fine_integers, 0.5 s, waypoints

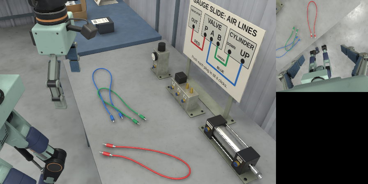R 410 -136 383, 0 0 -100, 0 -100 0, 138. Base. Camera 597 -603 760, -2 77 -64, 100 2 0
41006,-13646,38339,31398,6,17,13800,0,0,0

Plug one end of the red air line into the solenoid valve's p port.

41031,-13656,38323,31413,3,13,13800,6291,-6806,2643
